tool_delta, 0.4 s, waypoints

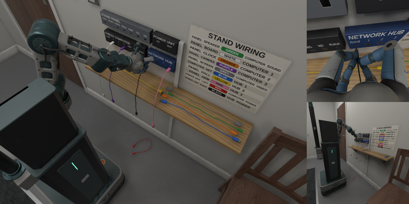R -44 768 851, 50 61 62, 23 59 -77, 7, tips 0 -13 158, 21 0 124, 0 13 160, -16 0 159. Base. Camera 1693, 0 80 61, 100 0 0

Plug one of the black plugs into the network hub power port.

R499501499500500500493t500499500i500500500m500493497r505500498 B500500500
